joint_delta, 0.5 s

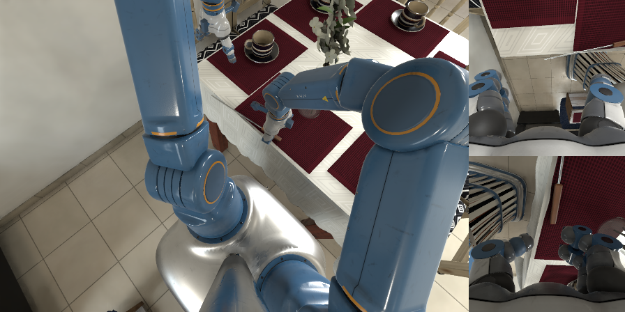R joints -41 66 10 96 131 -41 -103, 356 197 118, 14 -2 -99, 97 20 13, 33, tips 0 -29 108, 15 27 109, -15 27 110. L joints 28 23 -15 94 -12 51 55, 379 509 242, 0 0 -100, 0 -100 0, 115, tips 0 72 116, 15 -71 117, -15 -71 117. Torso joints 276. Camera 18 41 754, 25 26 -93, 73 -68 0

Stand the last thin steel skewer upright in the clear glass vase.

R563614538343560452397508t500497500i500504500m500504501 L501500500500500500499500
